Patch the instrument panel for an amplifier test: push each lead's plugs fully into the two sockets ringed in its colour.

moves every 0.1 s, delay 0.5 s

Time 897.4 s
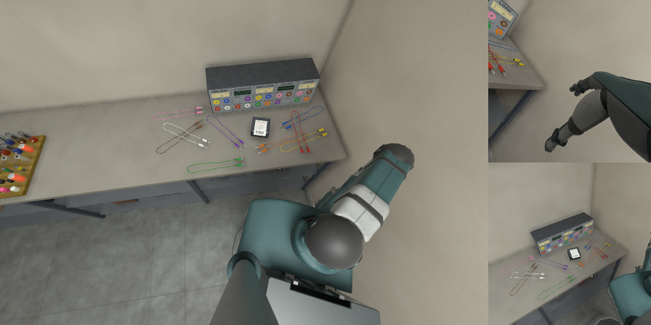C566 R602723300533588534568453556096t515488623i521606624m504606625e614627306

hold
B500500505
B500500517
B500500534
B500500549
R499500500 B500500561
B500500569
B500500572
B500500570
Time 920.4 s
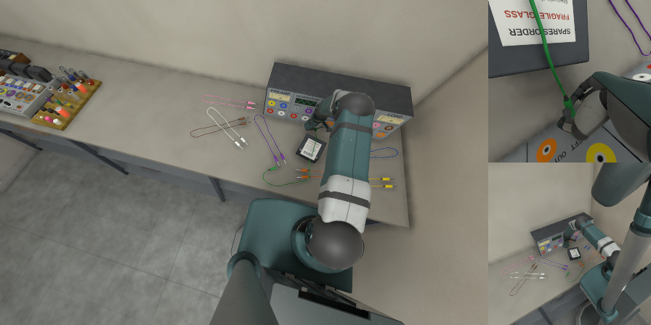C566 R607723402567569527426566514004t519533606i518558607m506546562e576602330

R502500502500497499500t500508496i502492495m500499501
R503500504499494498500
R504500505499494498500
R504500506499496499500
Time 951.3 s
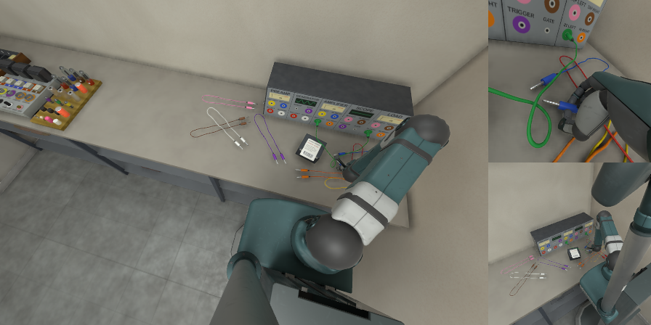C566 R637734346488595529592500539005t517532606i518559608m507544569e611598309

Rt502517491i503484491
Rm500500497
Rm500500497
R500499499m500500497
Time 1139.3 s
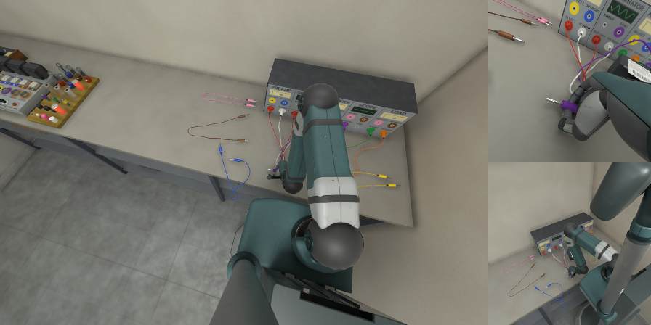C566 R544729336471595511537500593004t518533607i518559609m506543569e551597333

Ri499485491m500500497
Rm500500497
Rt503515492m500500497
hold
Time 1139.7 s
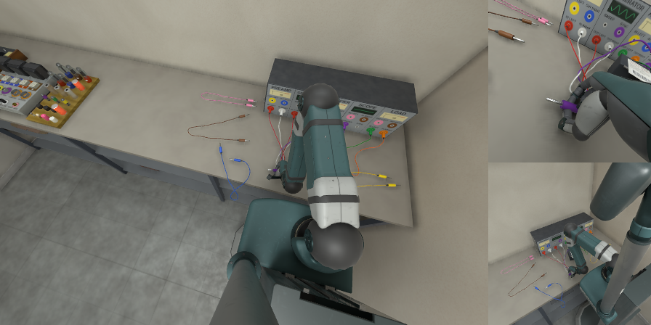C566 R544729336471595511537500593002t518534606i522557608m506544569e551597333

R500495500i503484490m500501498
R500488501
R500482502
R500479504500501501500
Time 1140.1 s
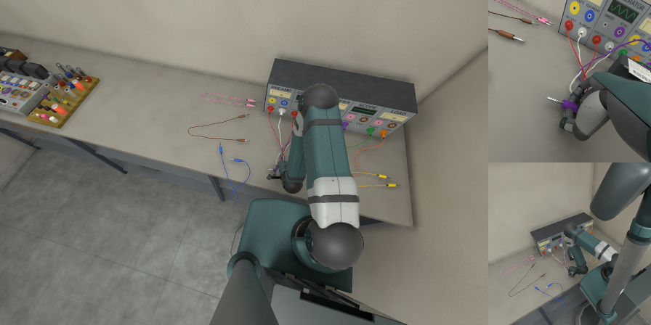C566 R544729336471595511537500593001t517535605i519558608m506544566e551597333

R500475508498504503500
R500471513496508506500
R500468517494511509500
R500467521493513510500
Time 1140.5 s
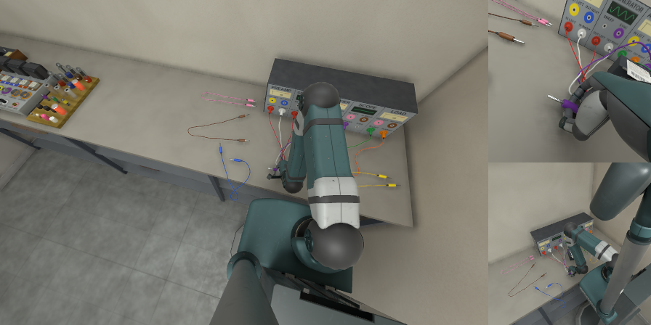C566 R544727336471595511537500593002t518535605i518558608m506544564e551595332

R502468524493514510500
R505472526493515509500
R510480527493515508500
R515487526494515507500t500515492m500500499
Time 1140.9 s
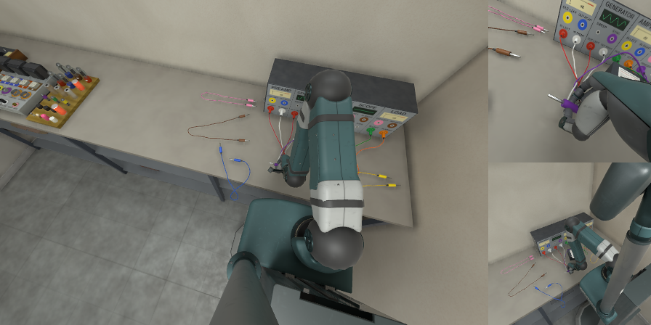C566 R544717340468594510542505590002t518535605i518558608m506545563e551581328

R519495524495516507500
R522501521495517507500
R524501519495517506500
R526497519495516506500
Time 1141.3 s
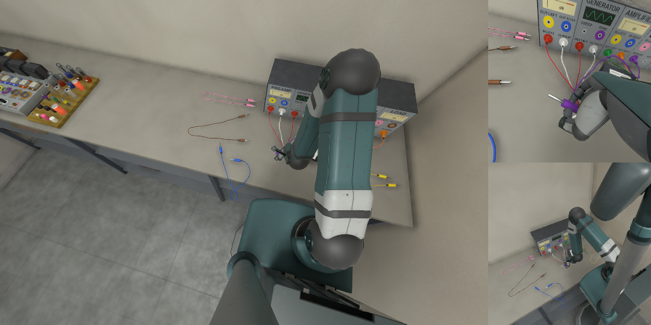C566 R544703349457590509558520579002t518535605i518558608m506545563e552564319

R526493518495516506500
R525490517495517506500
R525487516495517506500
R524484516495517506500
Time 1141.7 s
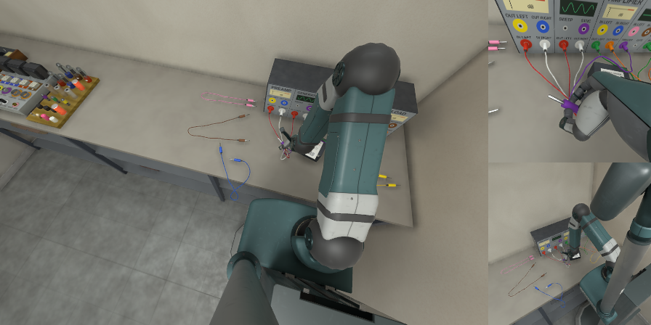C566 R550700360450586513572533561002t517535605i518558608m506545563e557561316

R524483516495517505500
R524483517495516505500
R524484519495517505500
R523487521495517505500
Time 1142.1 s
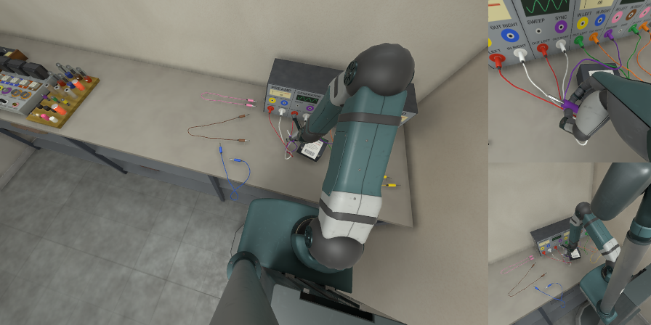C566 R560698368446582519581544539002t517535605i518558608m506545562e562560315

R522494524495517505500
R521500527495517505500
R518509529494517505500t501515492i504483489
R515517530494516504500
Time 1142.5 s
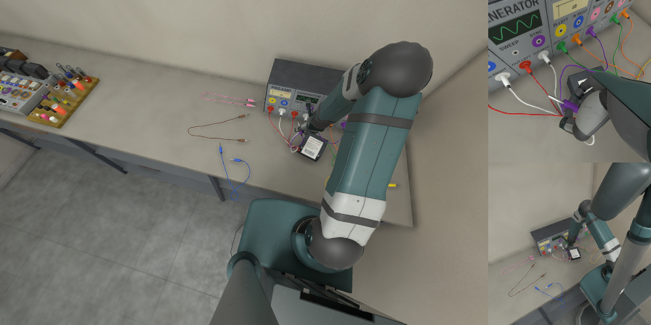C566 R570691375445579527584553515002t517535605i518558608m506545562e565558312

R512524530494516504500
R510526529495516504500
R507523526496511502500
R505519521
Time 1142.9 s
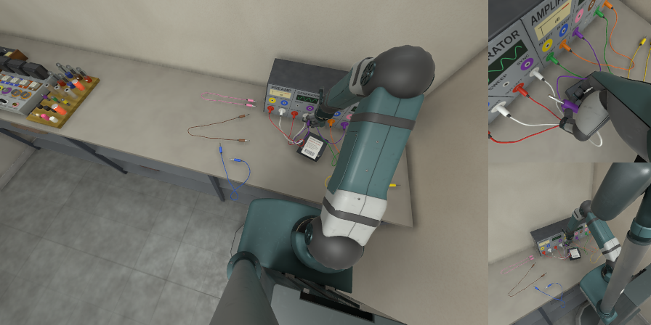C566 R580688387447577535579560487002t517535605i518558608m506545562e570564316

R503511512500501500500
R502504504
hold
hold
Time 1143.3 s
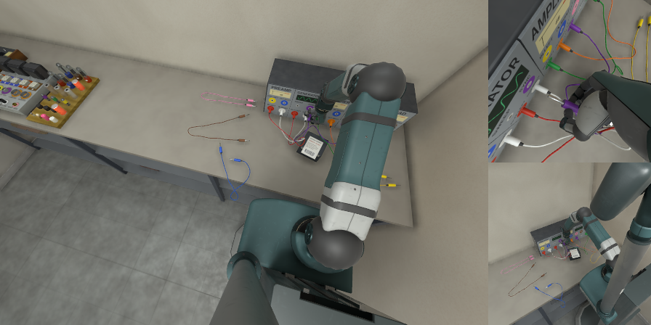C566 R584697398451577540570562466001t516535605i518558608m506545562e572576323

R501501501497499500500
R501501503494497501500
R502501504493496502500
R502501504493497502500
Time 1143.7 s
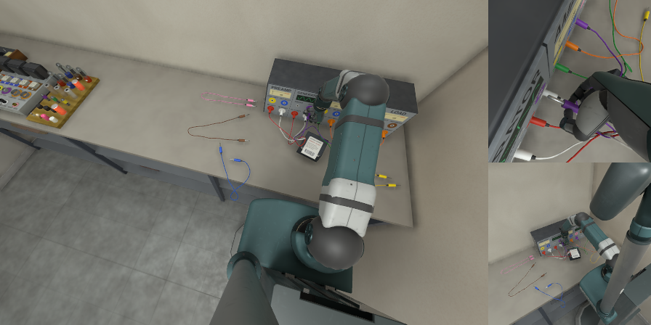C566 R586702404452578540568562462001t516535605i518558608m506545562e572585327

R502500505495498501500
R502500507
R501500507
R501500506t500514492
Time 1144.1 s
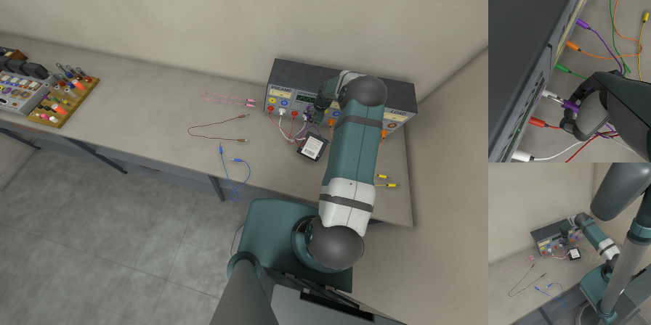C566 R586702404450579536569561461001t516535605i518558608m506545562e573587328

hold
hold
hold
R501499503t501517490i504481486
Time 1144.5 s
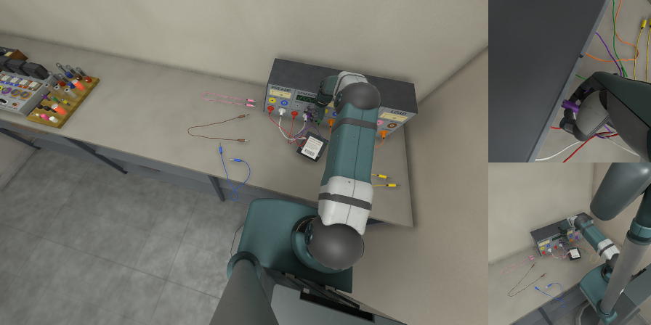C566 R587702406448580529569560459001t516535605i518558608m506545562e573593329

R502498506t501518490i504480486
R502498507
R502498506
R502498507t503516492
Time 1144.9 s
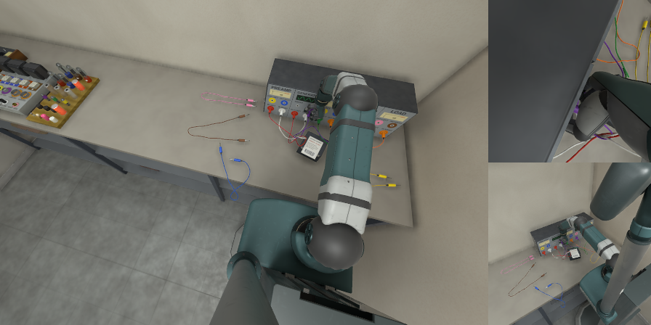C566 R587703408448580529569560459001t516535605i518558608m506545562e573595329

R502498507
R502498506
hold
hold
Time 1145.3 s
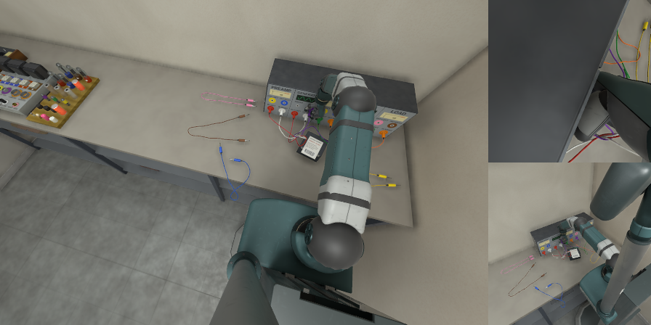C566 R587702409448580529569560459000t514536604i519557607m506545562e573596330

R501498501t504512495i503484490
R500498499t501504499i501494497
R500498499t500499500i500501500
R500499498t500497501i501503499
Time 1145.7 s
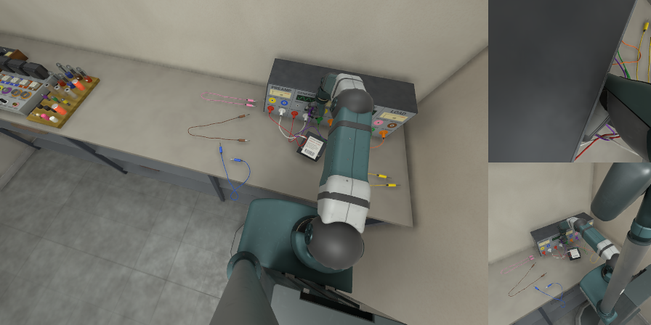C566 R588702411448580529569560458000t513537604i519557608m506545562e574599331

R500499495503499499500t500496500
R499500491506499498500t500497500i500501499
R498499488507500498500
R498499487507500498500t502500500i499502500m500499504
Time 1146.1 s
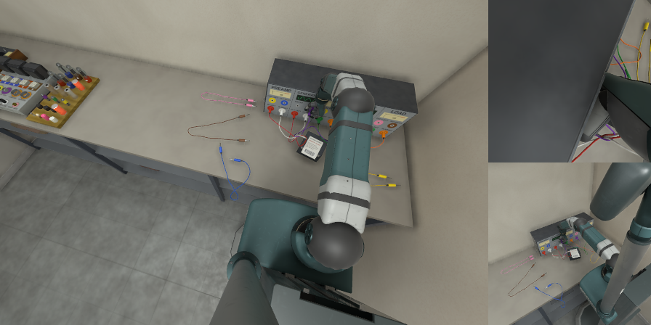C566 R588702410448580530569560459001t512536605i519559609m506545562e574597330

R498500488507500498500t503500501m500498507
R498500488507500498500t504499501m500498508
R499500492t503499501m500500506
Rt502499501m500501505
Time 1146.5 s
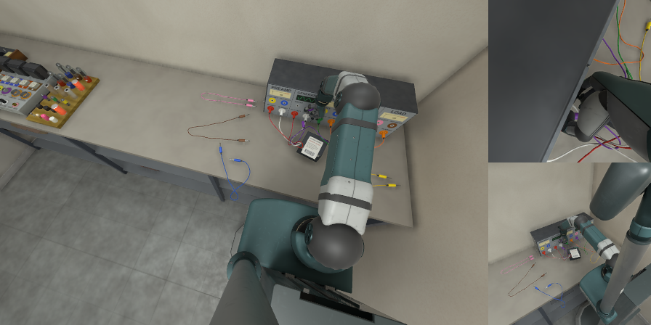C566 R587702408449579534570561463006t512533605i519561608m506545562e573593329

R500500500500500500500
hold
Rt501500500m500500501
Rt501505500i500495500m500500501
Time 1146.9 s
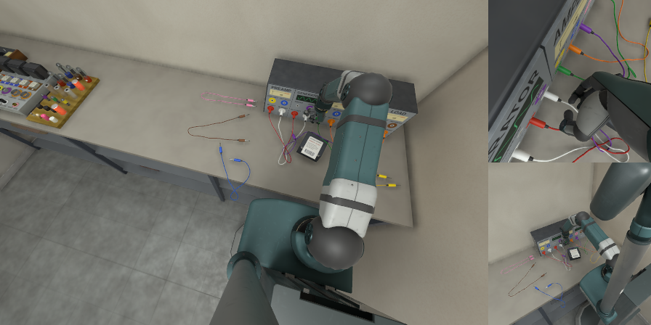C566 R587702403451577542572563469006t516532605i518563608m506543570e573583326

hold
Ri500495500
Ri501495500
Ri501495500
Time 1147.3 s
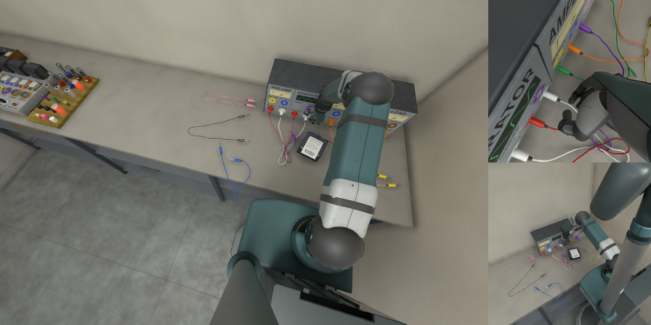C566 R587702403451576542572563469007t517531606i518563608m506544573e573582326

Rt500501500i501495500
Rt500497500
Rt500501499i500497498m500500499
Rt500503500i500498499m500500501
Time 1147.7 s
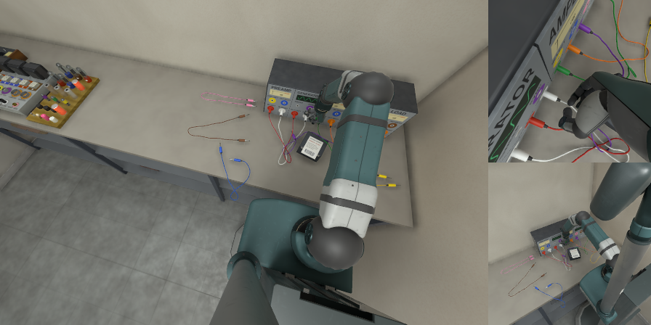C566 R587702403451577542572563469000t518536606i518558608m506543574e573582326

R501500503i500498500m500500501
R502500507t500504501m500500501
R502500508t500504500
R502500509t500502500
R502500508t500502498i500497498m500500498
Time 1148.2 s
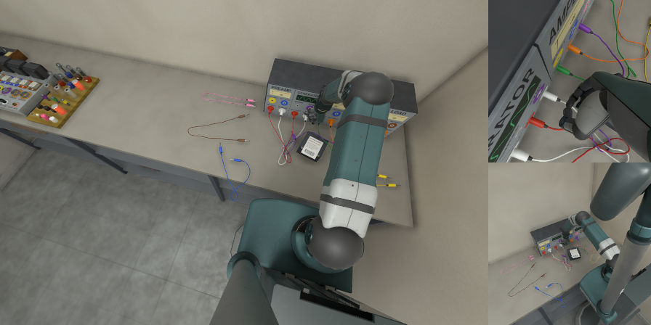C566 R587702403451577542572563469000t518536606i519553608m506543574e573583326

R502500508m500500497
R503500508m500500497
R502500507m500500497
R501500505m500500497
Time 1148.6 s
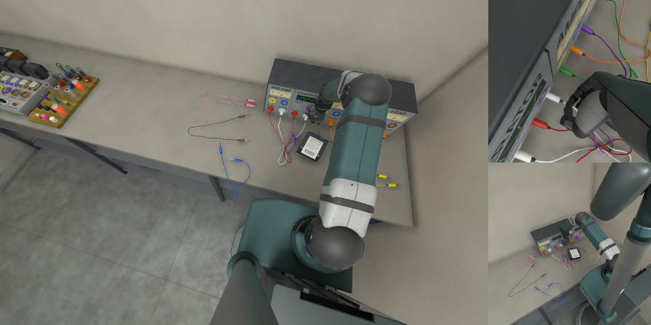C566 R587702406451577542572563469000t518540607i519552608m506543575e573584326

Rm500500497
hold
hold
R499498493t500501500i500500499
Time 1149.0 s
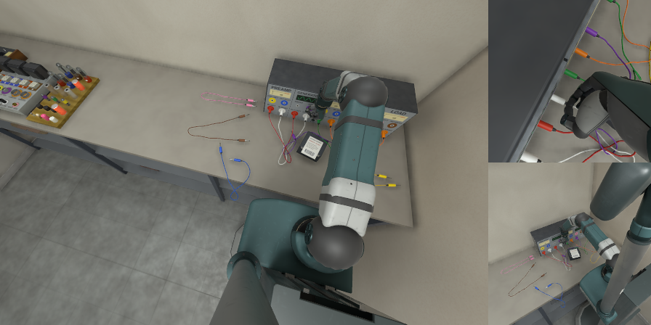C566 R588702409451577542572563469000t518540606i519551607m506543572e573587327

R497496486t500494502i499507501m500500502
R495489482t499489501i498514501m500500505
R495483482500499500500t500487500i498516500
R496480485501494499500
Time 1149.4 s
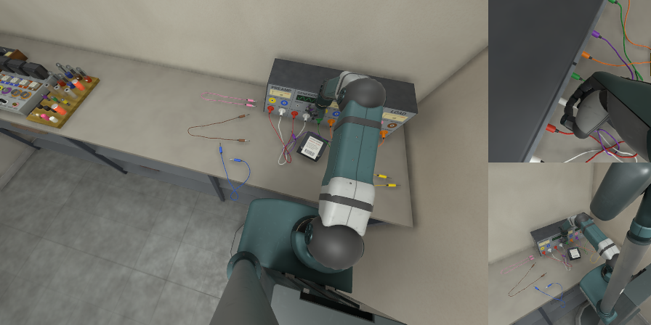C566 R588702410451577542572563469000t518540606i519551607m507543569e573588328

R497482489503489497500m500500502
R498486492504485496500t500499500i500501500
R498489494504483495500
R498491495503483495500
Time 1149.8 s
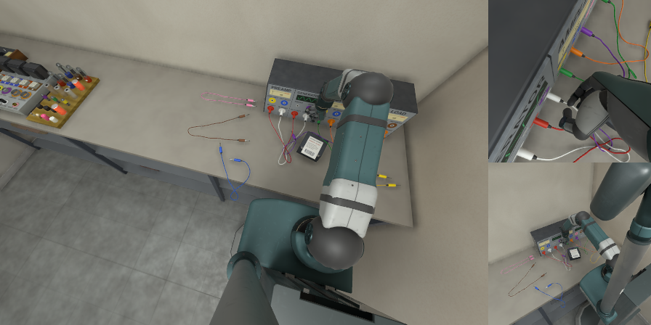C566 R587698404451576542572563470008t517531607i518563608m507543573e573580325

R497492494503483495500
R496496493504483494500
R496501493504483494500
R496505495503483494500
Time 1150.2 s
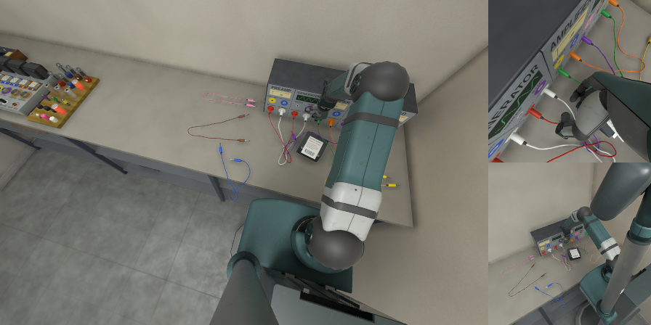C566 R586692400448577537578560485015t517526606i517568608m507543574e572573322

R496508497503484494500
R496510499503484493500
R496510499503483493500
R497509500503484493500
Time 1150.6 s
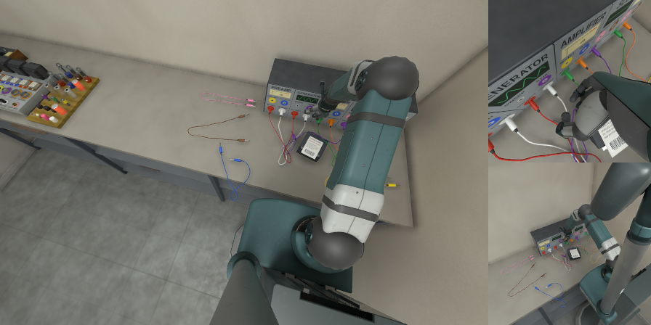C566 R584690397446580528584553509014t517527607i517568608m507543574e572569319

R497510500504484492500
R497510500503484492500
R497510500503484492500
R497510500503484492500
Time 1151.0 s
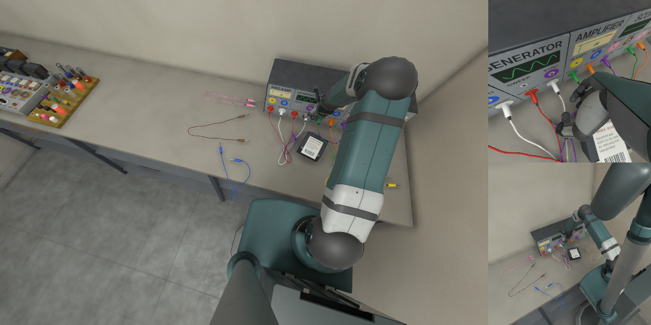C566 R583693395449584518584544532014t517527607i517568608m507543574e571569319

R497510500503484492500
R497510500503485491500
R497510500503485491500
R496509499503485491500
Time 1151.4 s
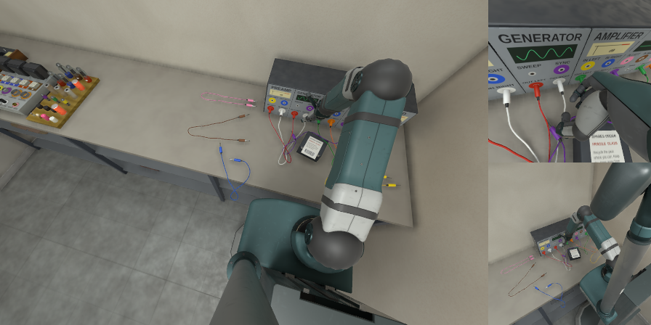C566 R582697395455589511578533553014t517527607i517568608m507543574e571571321

R496509499503486491500
R498506499502491494500
R499502500
hold
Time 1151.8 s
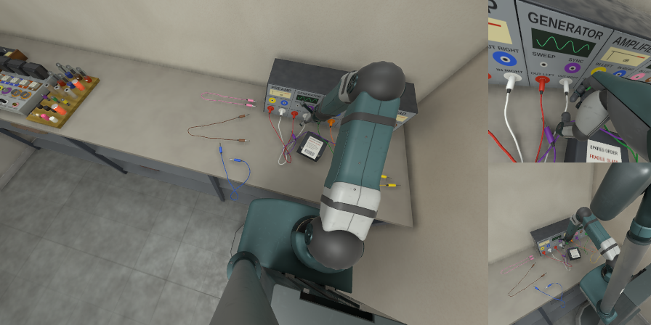C566 R581702395465593505567521571014t517527607i517568608m507543574e571574322

hold
R493509496499497499500t499494500i499506500
R487518492498494498500
R484523490498493498500
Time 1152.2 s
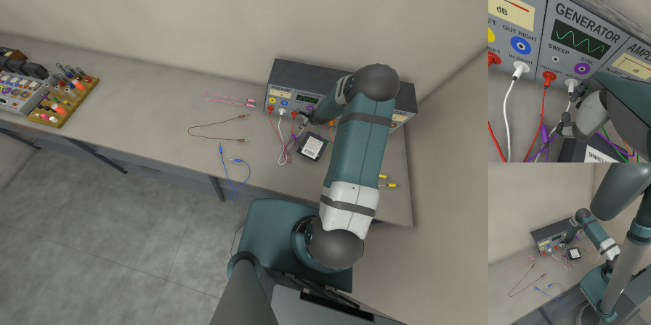C566 R580705394474596503556512582014t517527607i517568608m507543574e570576323

R485524491499494498500
R487525492499494498500
R491526495499495498500
R495525497500497499500
R498523499
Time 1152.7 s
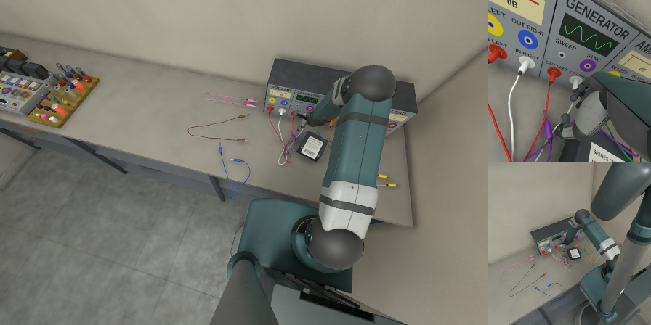C566 R577709393475597501553513584020t517522607i517572608m507543574e569578325

R500518500
R499513500500500500500
R495507500
R490502501501500501500
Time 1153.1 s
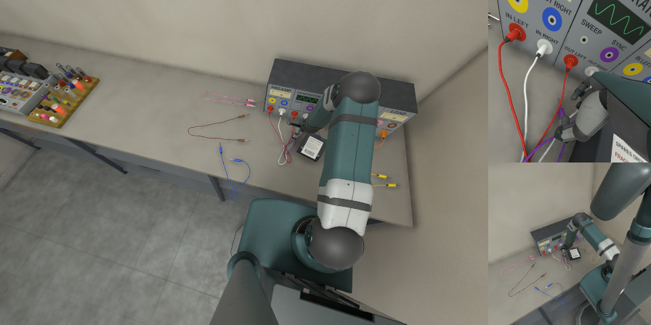C566 R572721389478598497545513588023t516521607i516574608m507543574e567587329

R487500501502500501500
R486500501502500501500
R486500501502500501500
R487500501502500502500
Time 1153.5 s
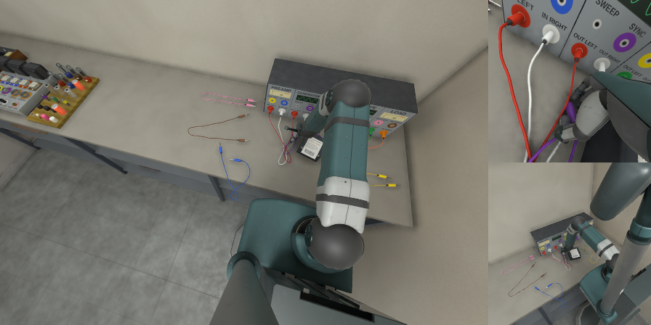C566 R572727389478598497545513588023t516521607i516574608m507543574e567592330

R491500500
hold
Ri500499500
hold
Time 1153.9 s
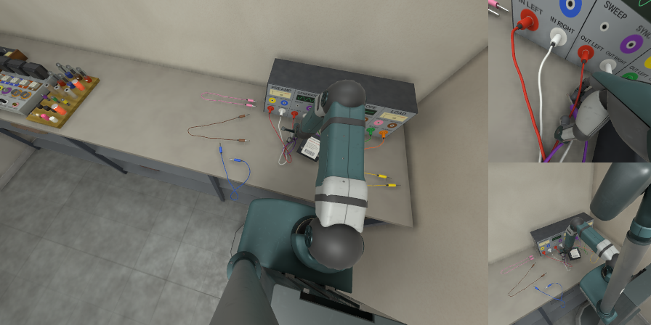C566 R567728390477597499544512589023t516521607i516574608m507543574e565592331

R500500500499500500500
R502499500493499500500
R504497500486499501500
R508495498485500501500
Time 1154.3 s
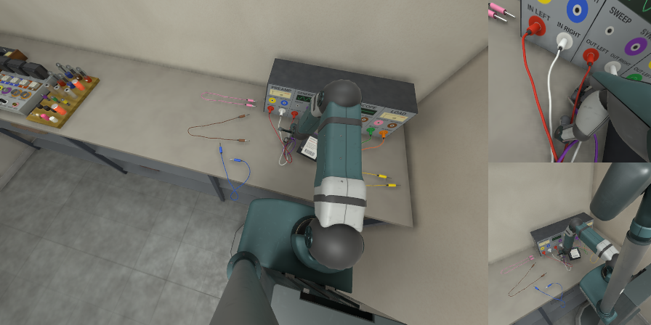C566 R563728390475597501544511589023t516521607i516574608m507543574e563592331

R511495495487500501500
R508496496492500501500
hold
hold
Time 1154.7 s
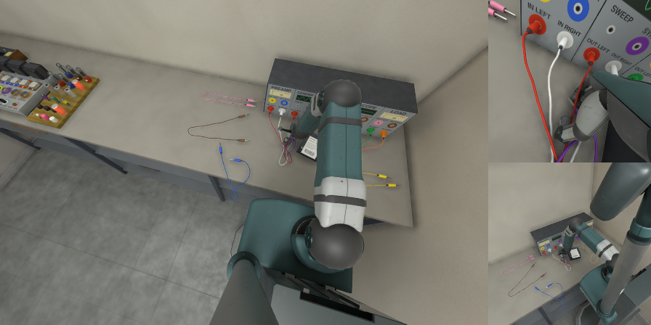C566 R564728390475597497544514589023t516521607i516573608m507543574e563592331

hold
R501500500500500500500
R504500500498497499500
R510499500494493498500
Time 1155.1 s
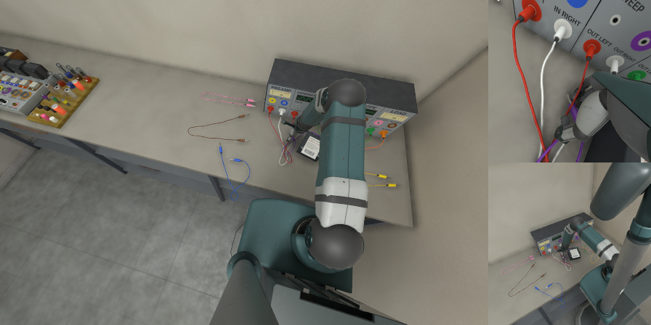C566 R567726388474594479544531585023t516521607i516573608m507543574e564591330

R514499498492491498500
R515499497493492498500
R512499495495494499500
R507499493496497499500
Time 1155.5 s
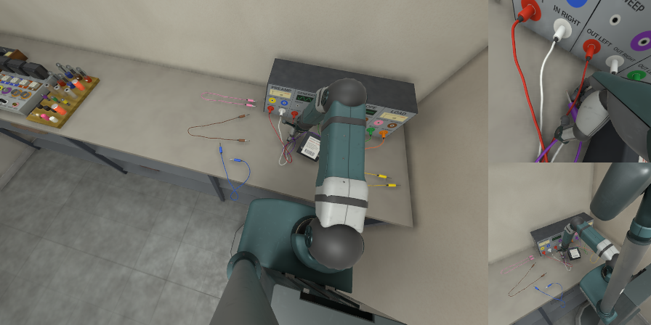C566 R567726388474594479544531584023t516521607i516573608m507543574e565591330

R503499491
R500500490499499500500
R495500493500502501500
R488500498501506502500
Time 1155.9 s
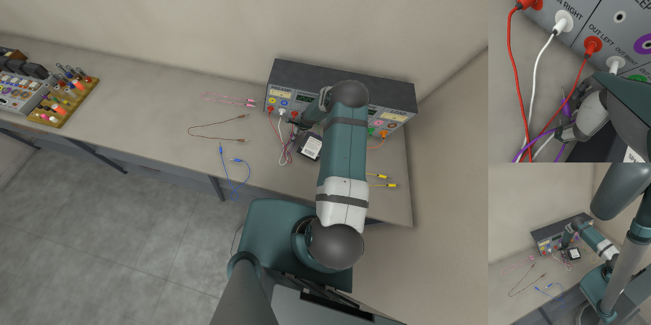C566 R572726387479592468535538586023t516521607i516573608m507543574e567592330

R487500501502507502500
hold
hold
hold
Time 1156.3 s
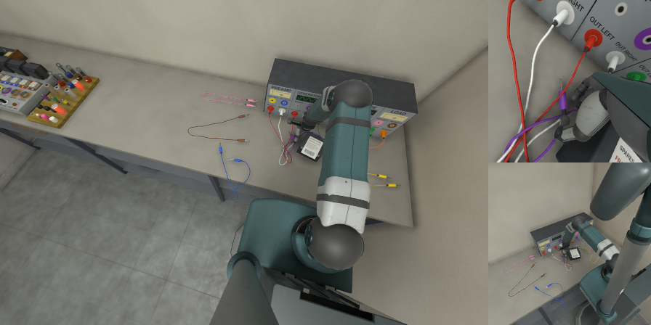C566 R574725383481591464533541585023t516521607i516573608m507543574e568591330

R500500503501502500500t501505500i501495500
R500501506502505501500
R500502507504506501500i501495500
R500502506506506501500i500496500
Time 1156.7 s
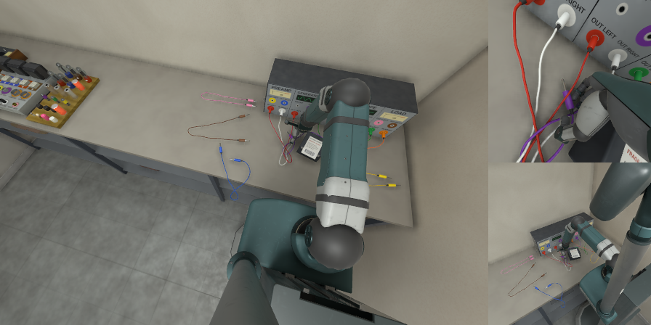C566 R570725383477591467538540583023t516521607i516573608m507543574e567590330

R499503503510505500500t500501500i500498500
R498503502514505499500t500498500
R498503500516503499500t500501499i501496499m500500499
R498503499516502499500t500507498i501492497m500500497
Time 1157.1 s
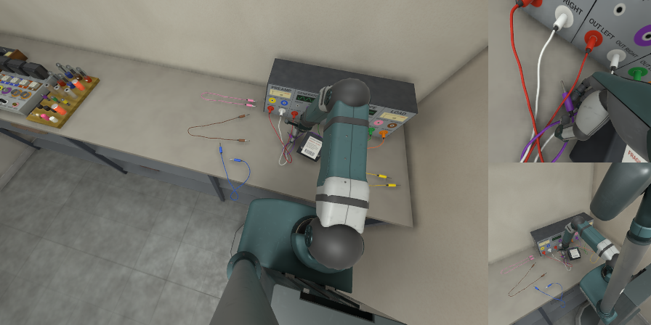C566 R570726384475592469541539583018t517524607i517570608m507543574e566591330

R498502499510501499500t501512496i502488495
Rt500501501i499503501m500500501
Rt500498501i499507502
Rt500495502i499509503
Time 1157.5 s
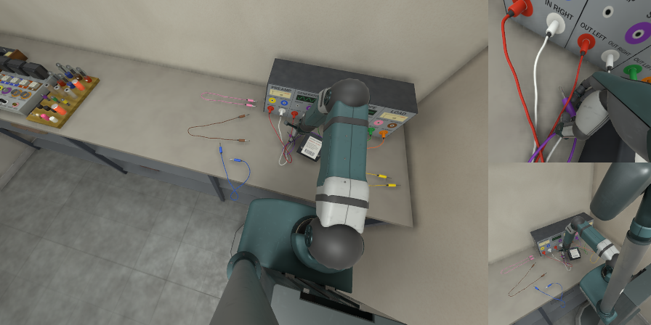C566 R569727386473595484547528584015t517526607i517566608m507543574e566591330

Rt500501501i500498502
R499500500501500500500t500504500i500496500
R498500500502500500500i500494500
R497500499502499500500t500504499i501494499
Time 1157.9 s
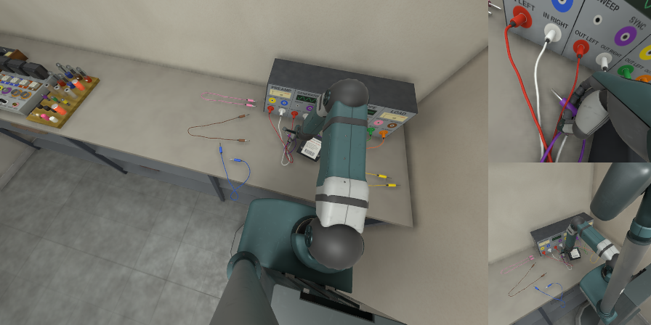C566 R569728387474597499549514586005t518532605i518560605m507543572e566591330

R496500499502499499500t500502500i500499499
R497500500502499500500t500503498i501495497m500500499
R499500500501500500500t501510495i502489494m500500497
Rt502516491i503483490
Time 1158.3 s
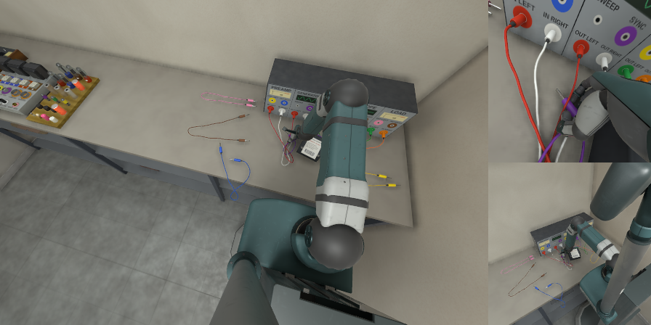C566 R568728387474597499549514586008t518530607i518563608m507543574e566591330

Ri503485491m500500497
Rt502515493i502485492m500500497
R502495500m500500497
R505489499500501500500m500500497
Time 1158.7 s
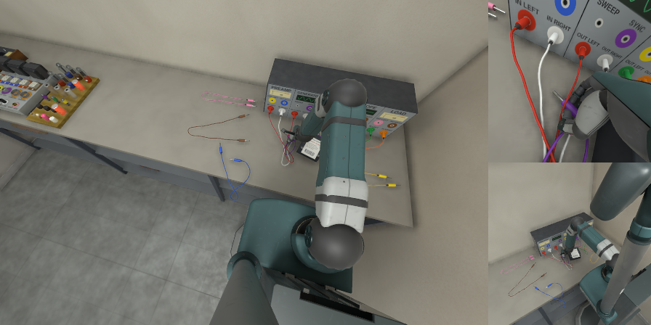C566 R567728387475597502548511587005t517532606i518561607m507543574e565591331

R510485498500503500500i501485491m500500497
R513483498500504501500
R515481501499509504500m500500497
R517481502498514507500
